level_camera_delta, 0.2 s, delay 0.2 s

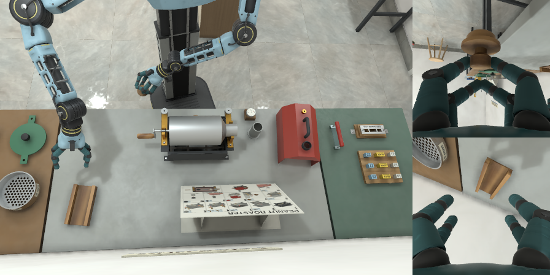R -415 1004 266, -20 80 -57, 91 36 18, 79, tips 18 -48 131, 19 47 131, -19 47 131, -19 -47 131. L -219 1121 654, -74 64 -22, 28 0 -96, 21, tips 19 18 130, 19 -20 131, -19 -5 126, -19 5 126. Base. Camera 2026, 7 93 35, 100 -8 0

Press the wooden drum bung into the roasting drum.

R500500500500500500499t500500499i500500500m500501499r500500500 L510496498504495499485t500474488i500543471m500523484r500477484 B500500500
